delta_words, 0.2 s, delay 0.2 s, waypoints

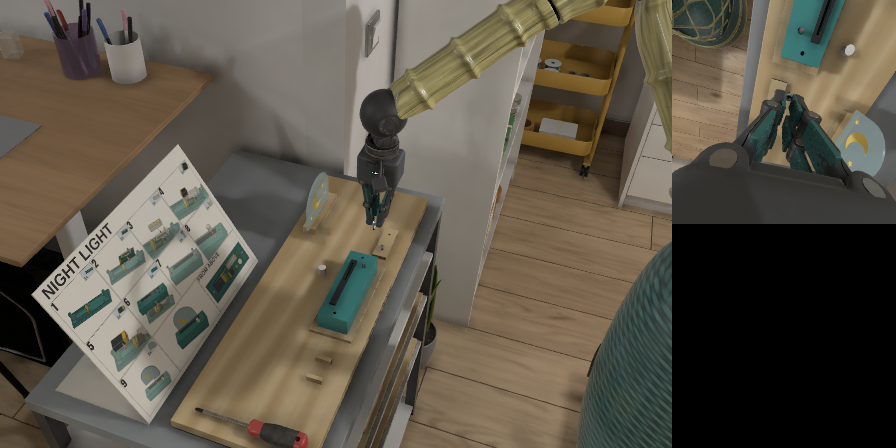R 87 895 1057, 0 100 0, -93 0 36, 8. Camera 1026, 0 66 75, 100 0 0

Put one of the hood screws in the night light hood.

R left 25 down 20 near 39 tipaway 0 close 8
